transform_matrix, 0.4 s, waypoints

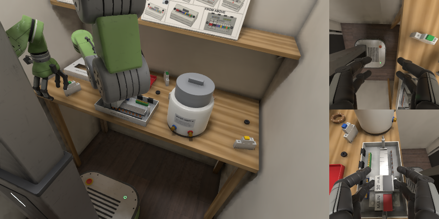R 348 -26 886, 0 -60 -80, -100 0 0, 58, tips 19 -37 147, 18 37 146, -18 28 149, -18 -29 149. L 194 190 918, 0 0 -100, 100 0 0, 57, tips 18 37 146, 18 -36 147, -18 -38 147, -18 38 147. Base. Camera -254 -425 1442, 70 20 -68, 35 -93 8
right matrix: -0.004 -1.000 0.002 0.348 -0.798 0.002 -0.603 -0.026 0.603 -0.004 -0.798 0.886; gripper: 0.058; thumb: 0.019 -0.037 0.147; index: 0.018 0.037 0.146; middle: -0.018 0.028 0.149; ring: -0.018 -0.029 0.149
left matrix: -0.001 1.000 0.002 0.194 1.000 0.001 0.000 0.190 0.000 0.002 -1.000 0.918; gripper: 0.057; thumb: 0.018 0.037 0.146; index: 0.018 -0.036 0.147; middle: -0.018 -0.038 0.147; ring: -0.018 0.038 0.147
base: 0.000 0.000 0.000

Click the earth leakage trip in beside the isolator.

right matrix: -0.004 -1.000 0.003 0.348 -0.799 0.001 -0.602 -0.023 0.602 -0.005 -0.799 0.883; thumb: 0.019 -0.036 0.147; middle: -0.018 0.013 0.145; ring: -0.018 -0.014 0.146
left matrix: -0.005 1.000 -0.008 0.195 1.000 0.005 -0.002 0.190 -0.002 -0.008 -1.000 0.918; gripper: 0.058; ring: -0.018 0.039 0.147
